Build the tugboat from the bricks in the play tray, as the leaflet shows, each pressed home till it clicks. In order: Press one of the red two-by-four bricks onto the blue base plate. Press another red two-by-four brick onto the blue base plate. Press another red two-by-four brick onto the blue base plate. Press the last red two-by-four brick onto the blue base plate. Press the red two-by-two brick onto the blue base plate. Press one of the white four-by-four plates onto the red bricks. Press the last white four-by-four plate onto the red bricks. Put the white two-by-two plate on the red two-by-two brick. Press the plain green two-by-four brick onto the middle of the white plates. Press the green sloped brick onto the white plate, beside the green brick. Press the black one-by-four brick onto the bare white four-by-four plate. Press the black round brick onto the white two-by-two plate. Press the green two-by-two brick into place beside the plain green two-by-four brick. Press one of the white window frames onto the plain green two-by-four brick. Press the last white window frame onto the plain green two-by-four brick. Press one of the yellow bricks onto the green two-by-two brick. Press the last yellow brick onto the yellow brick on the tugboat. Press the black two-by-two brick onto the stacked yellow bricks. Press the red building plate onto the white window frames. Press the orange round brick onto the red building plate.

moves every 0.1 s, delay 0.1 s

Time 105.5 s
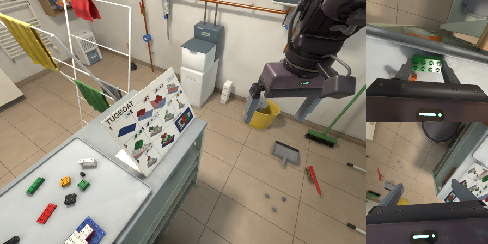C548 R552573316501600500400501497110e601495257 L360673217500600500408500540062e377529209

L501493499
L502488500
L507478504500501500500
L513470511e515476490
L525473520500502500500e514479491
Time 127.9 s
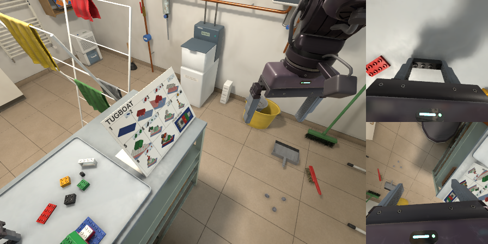C548 R552572316501600500400501497110e601495257 L357672267500600500424501435062e371544222

L504482498500503501500
L510471495500508501500e505487484
L521470490500516500500e508482478
L533477485500526500500
L541487482499532500500
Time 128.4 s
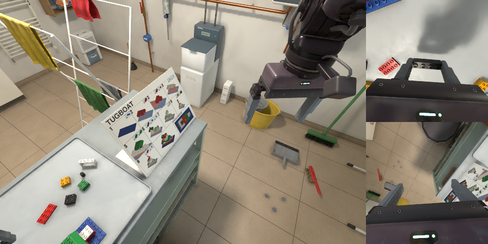C548 R552573316501600500400501497110e601495257 L361662265500600501416500446062e374537215

L542494481500534500500
L542499481500534500500
L542500481500534500500
L541499482500533499500
L539499483500531499500
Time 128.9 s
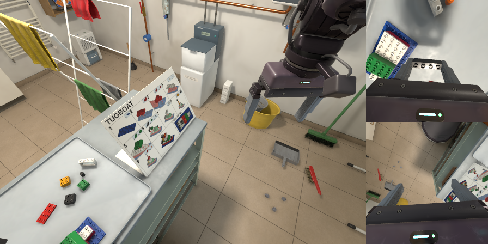C548 R552572316501600500400501497110e601494257 L384658255499600500400499508062e377528211

L534500484500527500500e500499501
L528502487500522500500
L520504491500516500500
L511506494500509500500
L505505498
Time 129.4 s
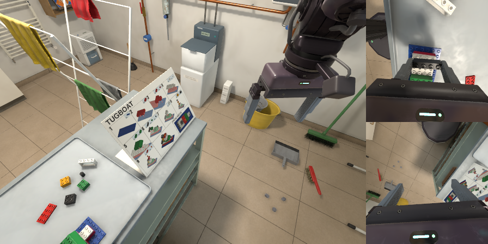C548 R552573316501600500400501497110e601495257 L400660248500600500415500553062e377528212

L502502499500501500500
hold
hold
L501503498
L500507498
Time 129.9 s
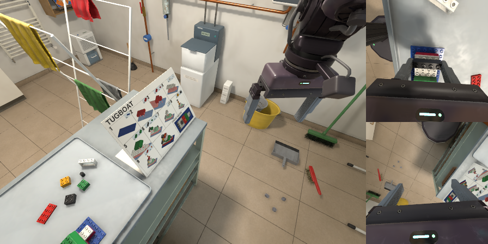C548 R552573316501600500400501497110e601495257 L402661248500600500417500556062e376529213

L500508499
L501506500
L502502501
L503500502
L500500500
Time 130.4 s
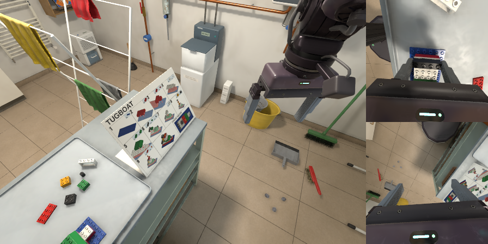C548 R552573316501600500400501497110e601495257 L402664248500600500417500556062e375531215

L497500498
L500500496
L504500497
L503501500
L499502503
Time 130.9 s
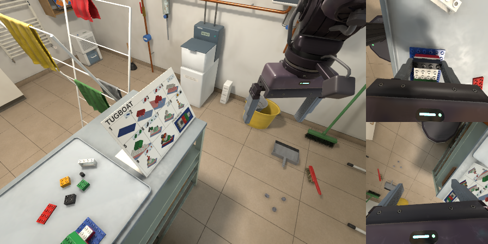C548 R552573316501600500400501497110e601495257 L402664247500600500417500555062e375531215

L499506502
L500510500
L500509499
hold
L500504499
